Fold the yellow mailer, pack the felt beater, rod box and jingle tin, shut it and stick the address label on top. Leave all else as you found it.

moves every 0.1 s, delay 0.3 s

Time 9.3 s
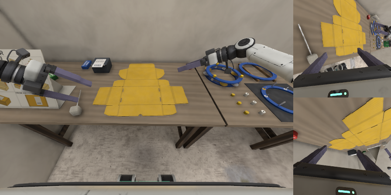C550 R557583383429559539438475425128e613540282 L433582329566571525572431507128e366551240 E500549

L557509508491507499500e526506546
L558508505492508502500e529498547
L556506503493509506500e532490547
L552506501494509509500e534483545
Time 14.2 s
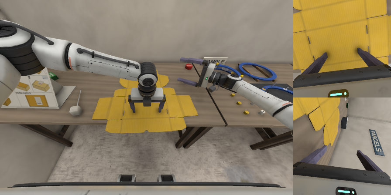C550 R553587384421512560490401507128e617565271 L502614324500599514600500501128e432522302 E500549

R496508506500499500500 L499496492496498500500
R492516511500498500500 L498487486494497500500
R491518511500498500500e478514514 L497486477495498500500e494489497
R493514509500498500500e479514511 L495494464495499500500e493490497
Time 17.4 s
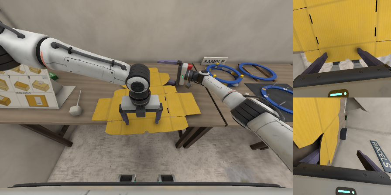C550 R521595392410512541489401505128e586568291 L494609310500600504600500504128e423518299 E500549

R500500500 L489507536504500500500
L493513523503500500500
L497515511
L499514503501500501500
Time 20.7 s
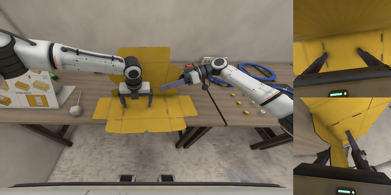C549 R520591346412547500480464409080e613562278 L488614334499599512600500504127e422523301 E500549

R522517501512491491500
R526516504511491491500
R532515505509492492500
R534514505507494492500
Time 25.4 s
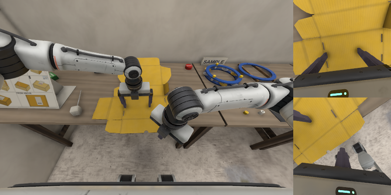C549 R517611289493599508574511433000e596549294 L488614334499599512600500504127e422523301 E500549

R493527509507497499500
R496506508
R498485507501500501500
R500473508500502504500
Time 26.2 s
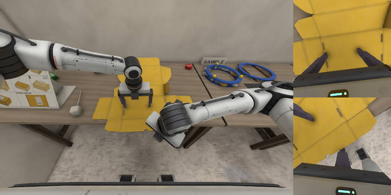C549 R514616294491598520575520437000e595551294 L488614334499599512600500504127e422523301 E500549

R508481529496511515500e535494476
R509486531495512514500
R509490532495512514500
R512495530495512514500
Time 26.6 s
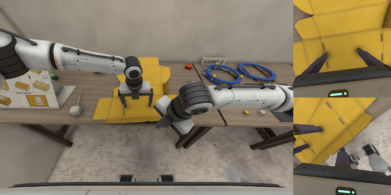C549 R515606301476595519563530429000e606549288 L488614334499599513600500505128e422523301 E500549

R516498525495513514500
R525504506496513513500
R533510487498514512500
R538516480499513511500
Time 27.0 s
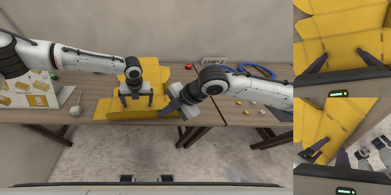C549 R518602312459590516543535417000e617549278 L488614334499599513600500505128e422523301 E500549

R541519484499512509500
R540516495498509506500
R535509507496505502500
R519499523492503499500
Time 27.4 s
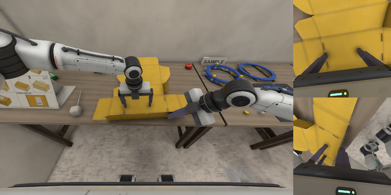C549 R533606308445580523517538409000e634548249 L488614334499599513600500505127e422523301 E500549

R500490532488501498500
R483485531486501496500e478510555
R474484524484502493500e470504562
R467487513484502491500
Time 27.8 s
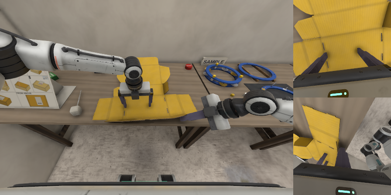C549 R544609312444580522509533406000e636546245 L488614334499599513600500505127e422523301 E500549

R463491503484502492500
R464498491486502492500
R468504482489501493500
R475509476492500495500
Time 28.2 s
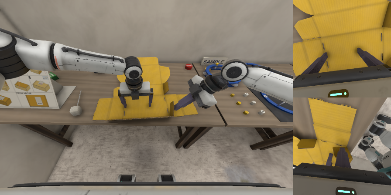C549 R534602321452588503509509401000e623548270 L488614334499599513600500505127e422523300 E500549

R482511476495499496500
R490507485
R498502497
R506494512499500498500
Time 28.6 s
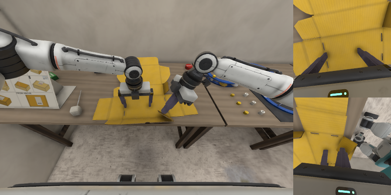C549 R520604313462592487508489401000e609549285 L488614334499599513600500505127e422523300 E500549

R513486523499500496500
R518478528500500494500
R523474529500500493500
R525470526500500493500e494476507
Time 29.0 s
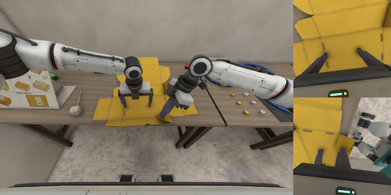C549 R520602313466593486508488401000e608547287 L488614334499599513600500505127e422523301 E500549

R524470523500500493540
R516479530500500493540
R506492540499500494540
R498501546499501495540
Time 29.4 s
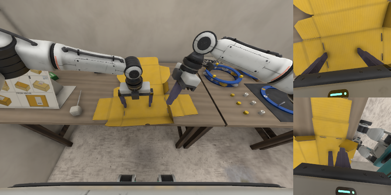C549 R530590325475596486507487401000e605538290 L488614334499599513600500505127e422523300 E500549

R495505546499501495540
R495505541500501496540
R496505534500501496540
R497504521501500498540
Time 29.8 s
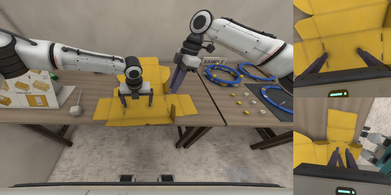C549 R532586341482597484505485401049e590534298 L488614334499599513600500505127e422523300 E500549

R498503509501500499531
R500502503
hold
R500503502
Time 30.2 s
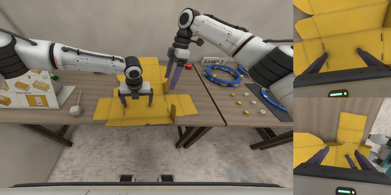C549 R531587353486598483504484401126e579533301 L488614334499599513600500505127e422523300 E500549

R501513502497500500500
R502521501495500500500
R501519495496500500500
R501511488498500500500
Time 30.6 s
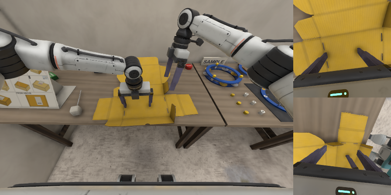C549 R531587353486598484503484401128e579533301 L488614334499599513600500505127e422523301 E500549

R502502481500500500500e524501494
R502499474501500500500e531498491
R502501471e527503491
R502504470497500500500e521506492
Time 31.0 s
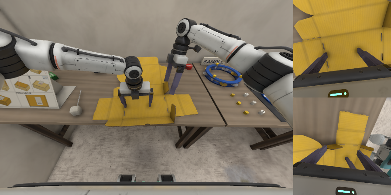C549 R532593350486597480503480402128e583536300 L488614334499599513600500505127e422523301 E500549

R502508469495500499500
R502511470494500499500
R501513475497500500500
R501514481501500500500
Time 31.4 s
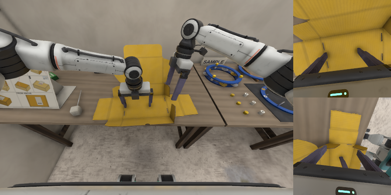C549 R533592338486597483503483402128e594537296 L488614334499599513600500505127e422523301 E500549

R502513488504500500500
R501510495506500500500
R500509500
R498509508498501499489
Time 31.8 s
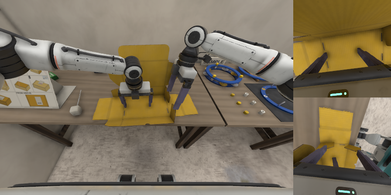C549 R533595328486598485503486401128e602539292 L488614334499599513600500505127e422523301 E500549

R497509512497501499500
R498511513497501499474
R498513512499501499500
R497514511503501500483
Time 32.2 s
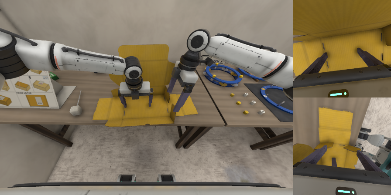C549 R533595329486598489503489401123e601539293 L488614335499599513600500505127e422523301 E500549

R497515512506501500500
R497515509506502500483
R498515506504501499500
hold
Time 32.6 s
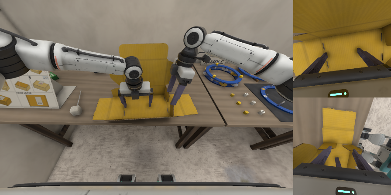C549 R532595334486598489501489401081e599539294 L488614334499599513600500505127e422523301 E500549

hold
R500512500500500500491
R500515500503501500500
R501516499505501499500
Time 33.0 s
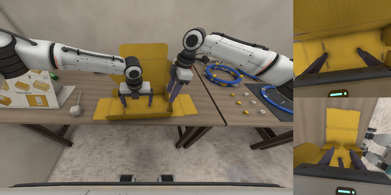C549 R531596336486599495500495400064e599539294 L488614334499599513600500505127e422523301 E500549

R501516498503500499500
hold
hold
L495498498498500501460
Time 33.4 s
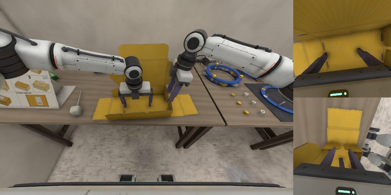C549 R531597336485599500499500400053e601540293 L488614334499599513600500505127e422523301 E500549

L492483499497498499460e492489496
L484478501498495493460
L473486501498492488500
L464494501498490486460
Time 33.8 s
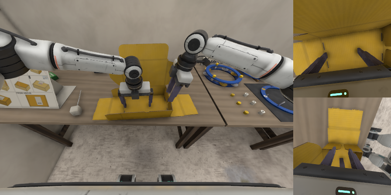C550 R531597336485599501499501400053e602540292 L487613333499599511600500506128e420521299 E500549

L463495501499490485460
L463496501499490485460
L463497502499489486460e456510465
L468498503503488490460
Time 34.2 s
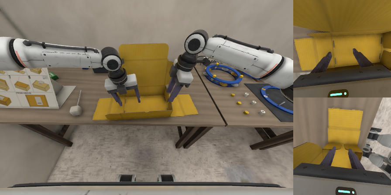C550 R531597336485599502499502400053e602540292 L476607334513599510598486517088e404522293 E500549

L473499505507487493460
L475500506508486495460
L475501507508485495476
L477501510509485495500
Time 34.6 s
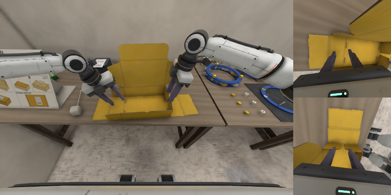C550 R531597336485599502499502400053e602540292 L459605334531593517587465534035e380527274 E500549

L480501516508486494500
L482502529504488491500
L484502541500489489500e501504503
L494502546499490489500e510503518
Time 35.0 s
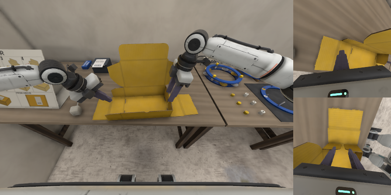C549 R531597336485599502499502400053e602540292 L450605337533588535576454545000e374530265 E500549

L509502544499492490500e515503525
L528503535500495494500e521501531
L540502524500498497500e525499533
L533501510500500500500
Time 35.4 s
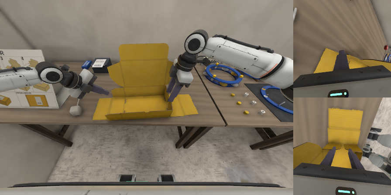C550 R531597336485599502499502400053e602540292 L444605355540581543558441557000e376533269 E500549

L515501496500502501500
L499500479500504502500
L489499466500505504500
L495499458500506505500
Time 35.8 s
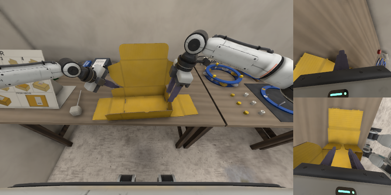C550 R531597336485599502499502400053e602540292 L457606363542579544554439558000e383532277 E500549

L509499458500508505500
L525499466500510506500e501492501
L537499477500510507500e516489520
L544501493499510507500
